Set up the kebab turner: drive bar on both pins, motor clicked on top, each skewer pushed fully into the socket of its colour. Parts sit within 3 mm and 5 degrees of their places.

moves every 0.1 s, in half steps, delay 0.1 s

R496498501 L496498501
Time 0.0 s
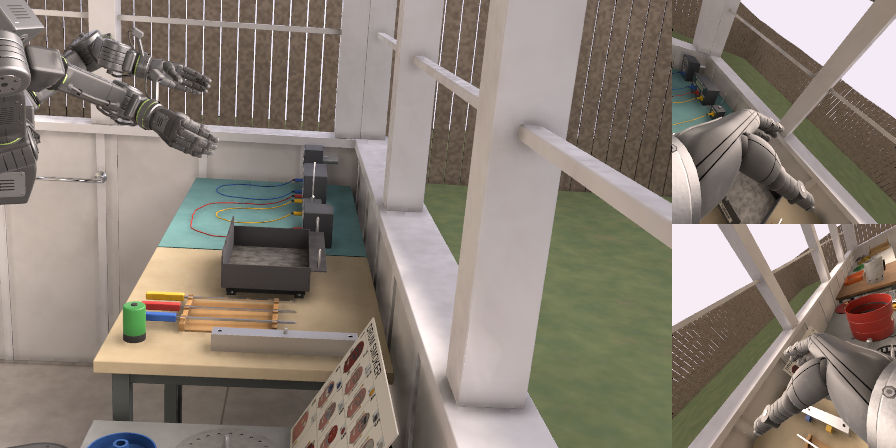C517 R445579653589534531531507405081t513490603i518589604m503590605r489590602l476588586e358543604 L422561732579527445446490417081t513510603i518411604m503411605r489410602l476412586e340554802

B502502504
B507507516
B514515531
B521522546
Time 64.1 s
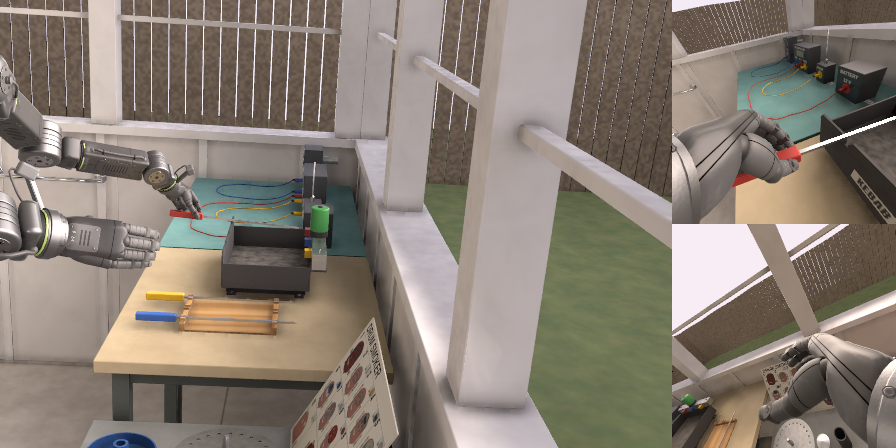C517 R438590516520534592598500478064t513501605i518578606m503578605r490578602l477579590e335586460 L421656765550587502506499400011t514473604i520449605m506449605r491464547l482465542e340599698

L505508495496498499500
L509504496498500499500
L511500499
L513498499
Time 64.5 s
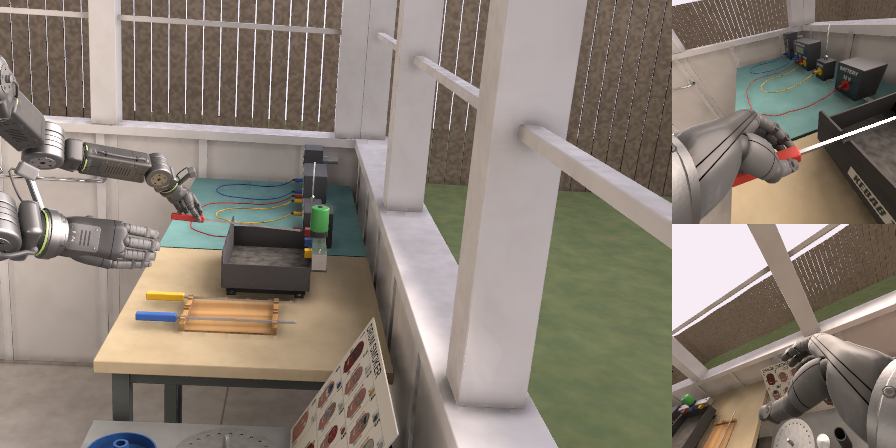C517 R438590516520534592598500478064t513501605i518578606m503578605r490578602l477579590e335586460 L422658764550587500506497400011t514473604i520449605m506449605r491464547l482465542e342600697

L513498499
L513498499
L513500499
L511502499501500498500
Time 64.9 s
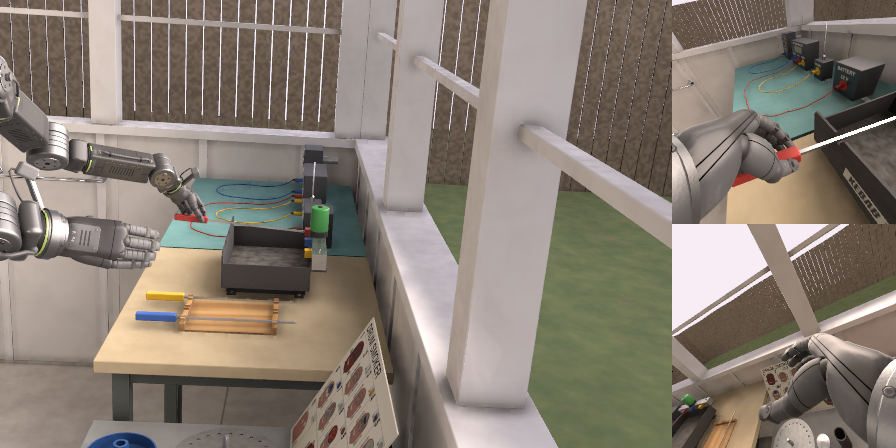C517 R438590516520534592598500478064t513501605i518578606m503578605r490578602l477579590e335586460 L424658764550587500506497400011t514473604i520449605m506449605r491464547l482465542e345600697

L508504500501500496500
L504508499500500494500
L502510499500500494500
L500512500500500494500
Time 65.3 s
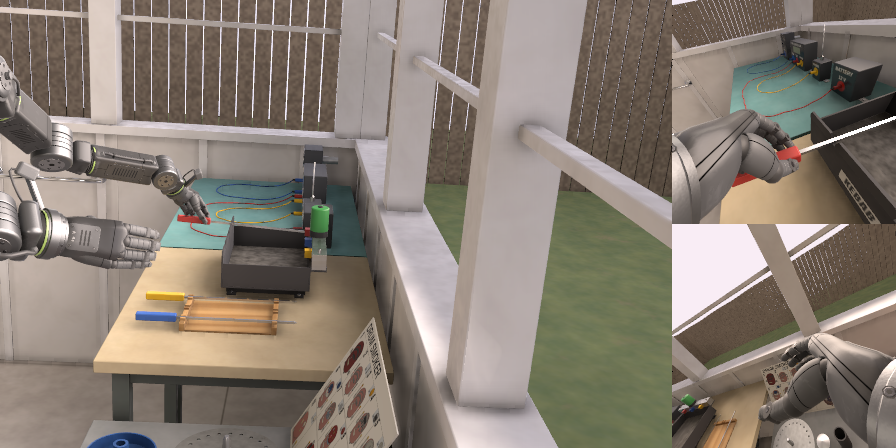C517 R438590516520534592598500478064t513501605i518578606m503578605r490578602l477579590e335586460 L426659764551586500506497400011t514473604i520449605m506449605r491464547l482465542e347601696

L498512499502500494500
L498512499502500492500
L501512498
L502510499500500494500
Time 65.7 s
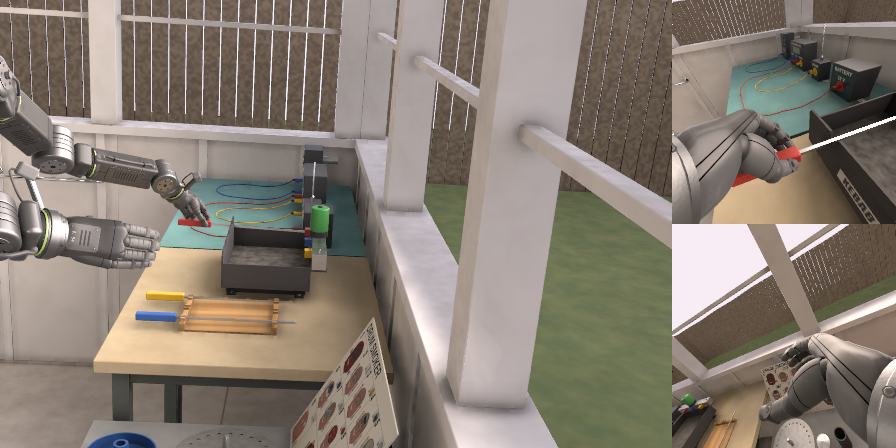C517 R438590516520534592598500478064t513501605i518578606m503578605r490578602l477579590e335586460 L426661765553585500506497400011t514473604i520449605m506449605r491464547l482465542e348602695

L506506500
L508502500
L511500499
L513498499
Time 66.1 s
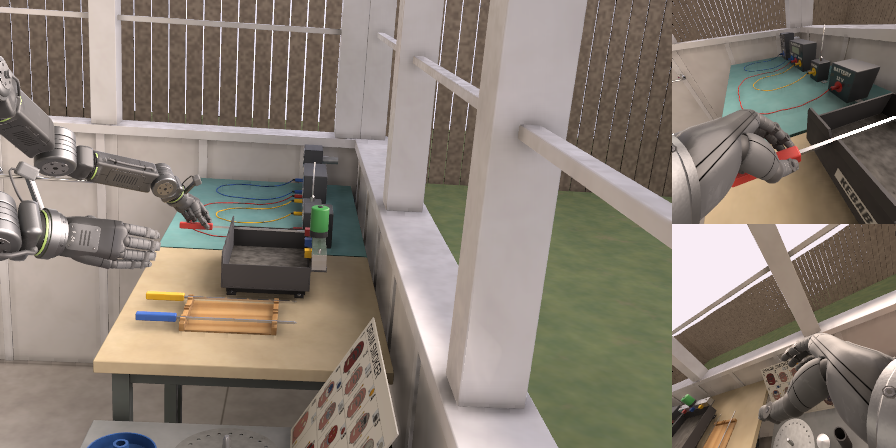C517 R438590516520534592598500478064t513501605i518578606m503578605r490578602l477579590e335586460 L427663765555583500506496400011t514473604i520449605m506449605r491464547l482465542e350602694

L513498499
L496498499
hold
hold
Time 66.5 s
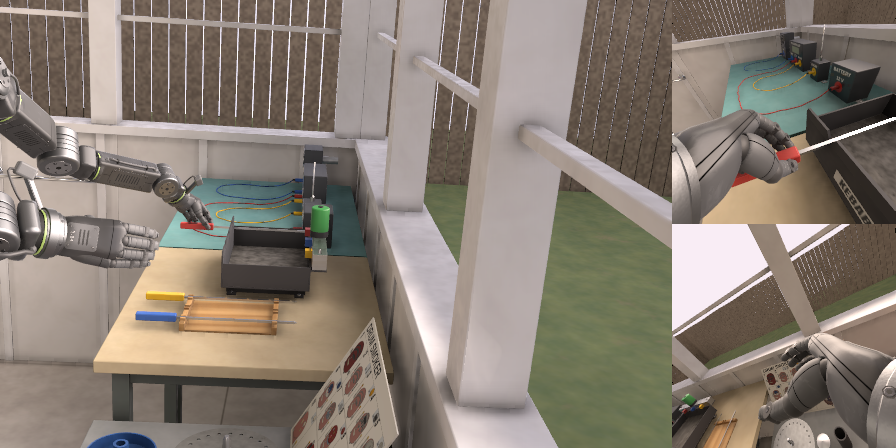C517 R438590516520534592598500478064t513501605i518578606m503578605r490578602l477579590e335586460 L428663765555583500506496400011t513473604i520449605m506449605r491464547l482465542e352602694

hold
hold
Lm499512493
hold
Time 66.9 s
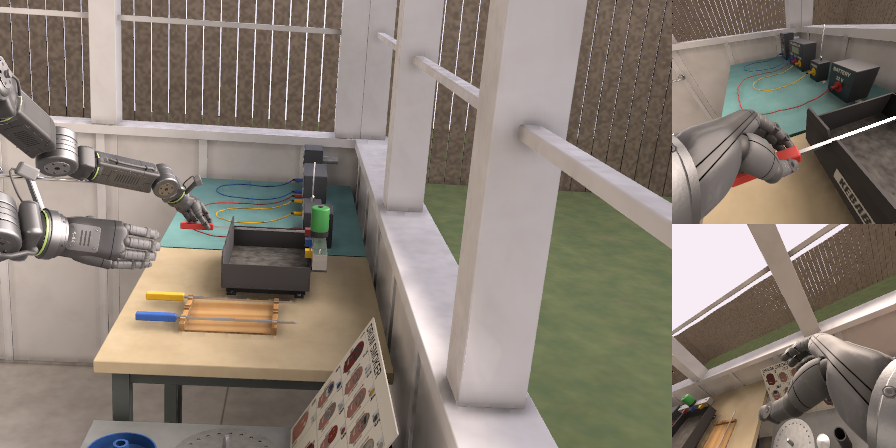C517 R438590516520534592598500478064t513501605i518578606m503578605r490578602l477579590e335586460 L428663765555583500506496400011t513473604i520449605m506449605r491464547l482465542e351602694

L496498499
L494500498t502486495i499507498m499507497
L494500498500500500500t500499500i500501500m500501500
L494498498501500504500t500501500i500499500m500499500
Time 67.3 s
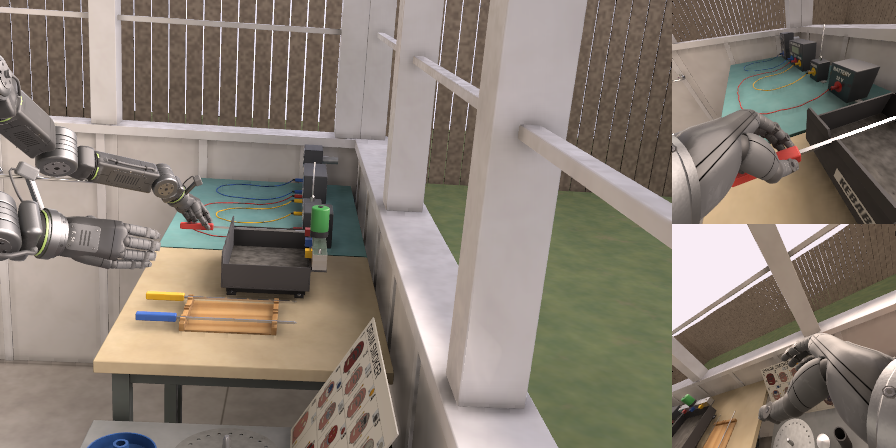C517 R438590516520534592598500478064t513501605i518578606m503578605r490578602l477579590e335586460 L428663765555583500506496400011t514473604i520449605m506449605r492464547l482465542e350602694

L496498499500500508500t500501500i500498500m500499500
L498498499499500512500t500501500i500498500m500498500
L500498500499500512500t500502500i500497500m500498500
L500498500499500510500t499508500i500493500m499492500r500500501l500500502
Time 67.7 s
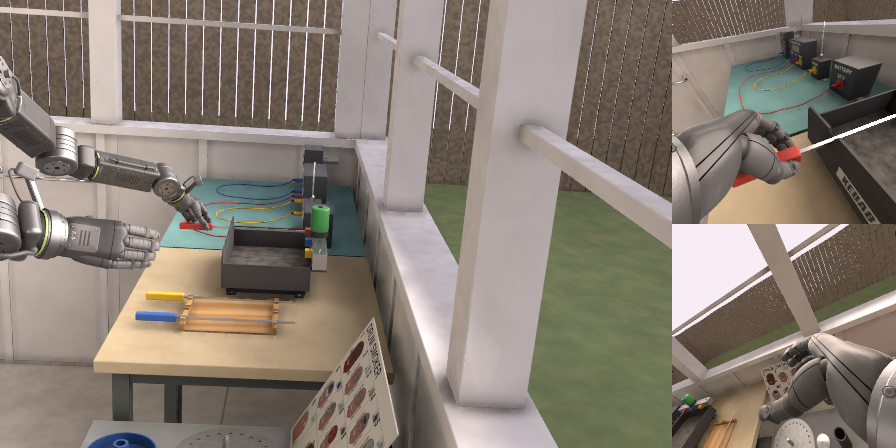C517 R438590516520534592598500478064t513501605i518578606m503578605r490578602l477579590e335586460 L427663765552585500506497400016t514475604i520447605m507446605r491464547l482465542e351602694

L498498499500500506500r500502505l500501502
Lt499505500r500501503l501502505
Lr500502505l500501503
Lr500500503l501502503
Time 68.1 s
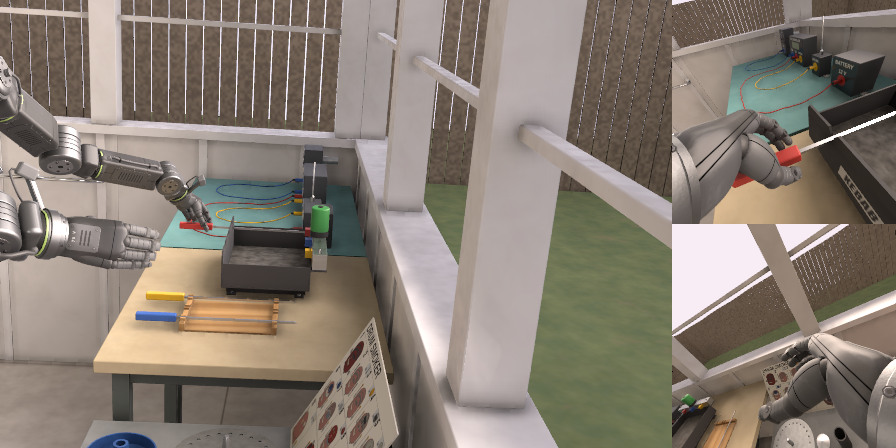C517 R438590516520534592598500478064t513501605i518578606m503578605r490578602l477579590e335586460 L427663765548588500506497400030t513482605i520440605m506439605r492465550l482466545e352601694

Lr500500502l500501502
Lr500500502l501501502
hold
L499496498t500501500i499499500l500500501
L496480499r500500501
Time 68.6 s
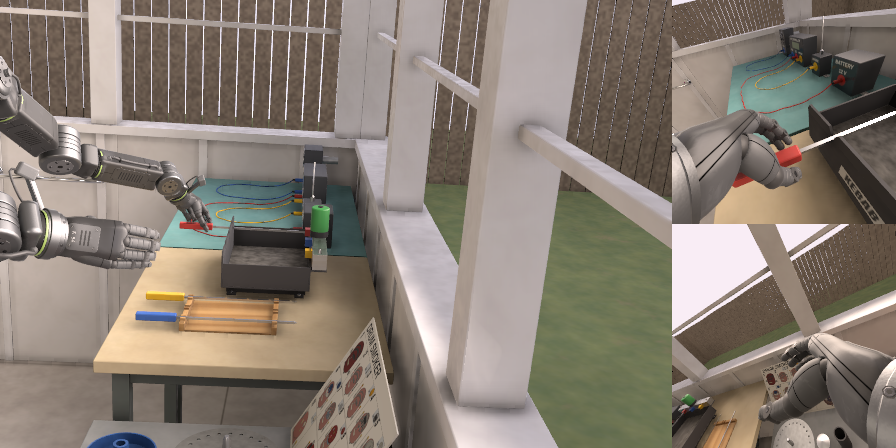C517 R438590516520534592598500478064t513501605i518578606m503578605r490578602l477579590e335586460 L427663765548588500506497400031t512482605i520440605m506439605r492466554l483468549e352601694

L492458498t500502500i500498500m500498500r500501501l500500501
L493434486i500498500
L496424468l500499501
L507444434501500498500
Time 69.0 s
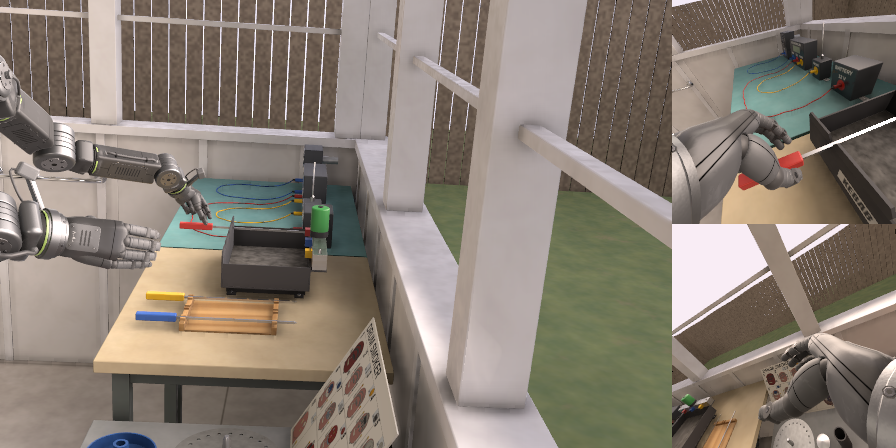C517 R438590516520534592598500478064t513501605i518578606m503578605r490578602l477579590e335586460 L427657764548588500506497400034t512484605i520437605m506437605r492466555l482468550e348600696

L519478399
L528508373501500496500e470538473
L531524361
L526528358501502496500
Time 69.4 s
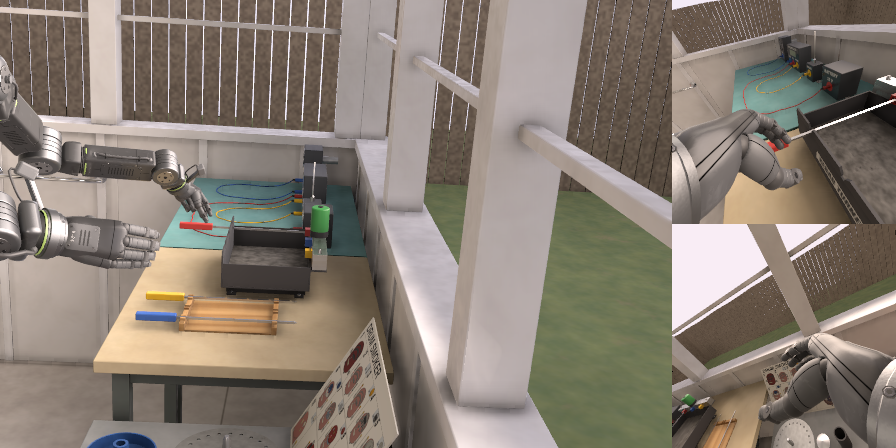C517 R438590516520534592598500478064t513501605i518578606m503578605r490578602l477579590e335586460 L430653749549587501507498400035t512484605i520437605m506437605r492467555l482467550e341603696

L517528358501502496500
L507526357502502494500e480548451
L499524357e478546451
L493524355e477544448
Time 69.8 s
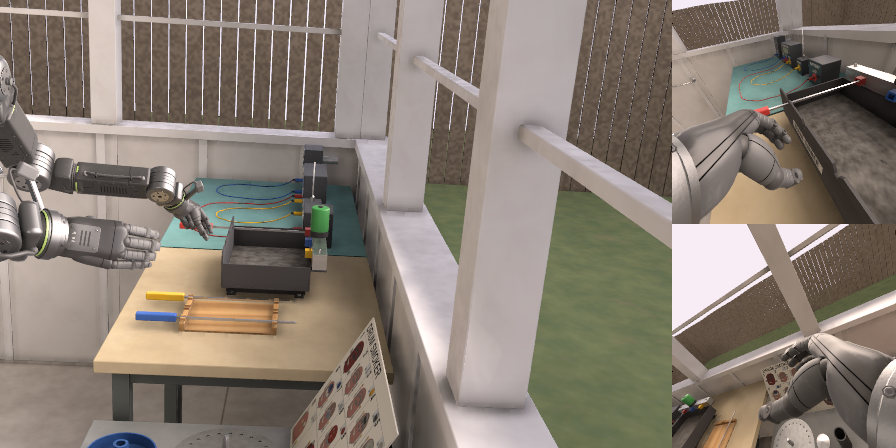C517 R438590516520534592598500478064t513501605i518578606m503578605r490578602l477579590e335586460 L433658726551586502506499400035t512484605i520437605m506437605r492467555l482467550e338611688

L487524356501500496500e478546444
L483524355e479544440
L479524356e477542438
L476522357499502496500
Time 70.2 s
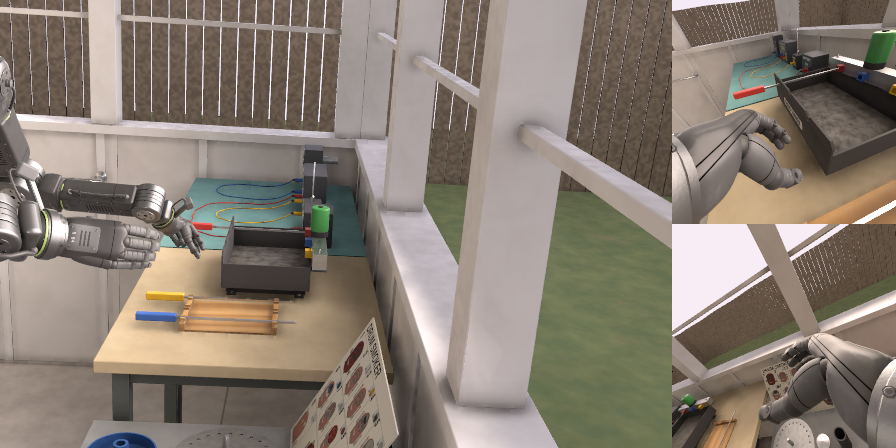C517 R438590516520534592598500478064t513501605i518578606m503578605r490578602l477579590e335586460 L431662702552585503506499400035t512484605i520437605m506437605r492467555l482467550e334618680

L474522358e475548408
L472520358e469554376
L469520359501500496500e467552351
L470520366e468538363
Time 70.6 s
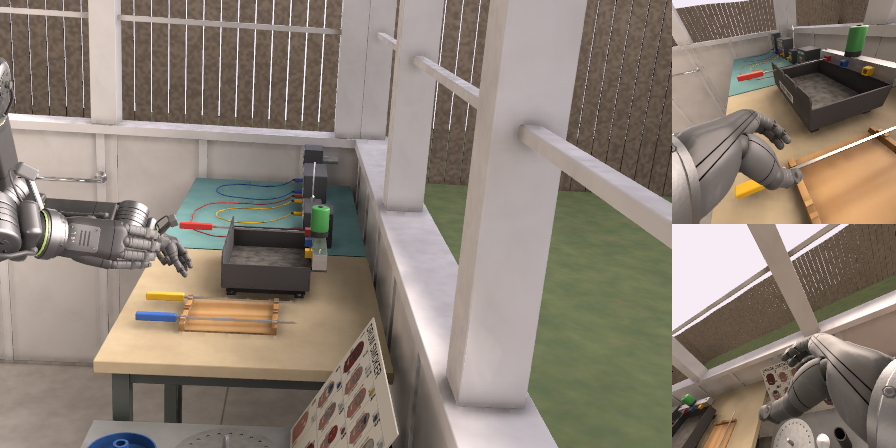C517 R438590516520534592598500478064t513501605i518578606m503578605r490578602l477579590e335586460 L427665679554584502505499400035t512484605i520437605m506437605r492467555l482467550e330625666

L469518376
L475514400501500498500
L480512426
L487508457
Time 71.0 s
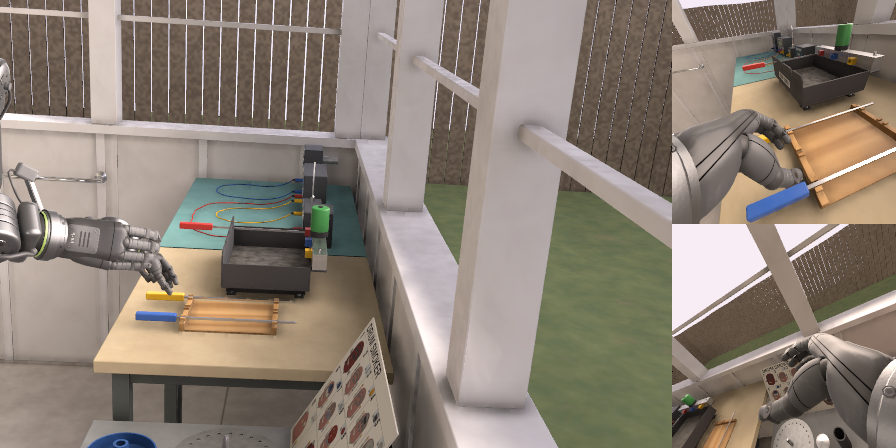C517 R438590516520534592598500478064t513501605i518578606m503578605r490578602l477579590e335586460 L423668660555584503506500400035t512484605i520437605m506437605r492467555l482467550e326630647

L493504480
hold
hold
hold
